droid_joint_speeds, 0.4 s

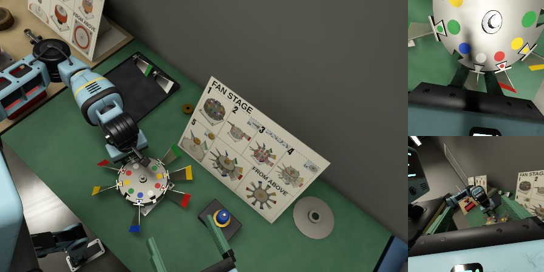R joints 67 46 -4 115 -53 72 -10, 418 -197 1266, 6 100 -7, 95 -8 -31, 110. L joints 100 36 -85 117 -100 93 -8, 412 129 924, 0 1 -100, -100 -2 0, 40. Torso joints 446. Base. Camera 369 -263 1828, 29 35 -89, 86 -50 9

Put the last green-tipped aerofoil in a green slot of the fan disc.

[0.00, 0.00, 0.00, 0.00, 0.00, 0.00, 0.00, 0.00, 0.10, 0.06, 0.11, 0.01, 0.15, 0.10, 0.09, 0.63, 0.000, 0.000, 0.000, 0.000]
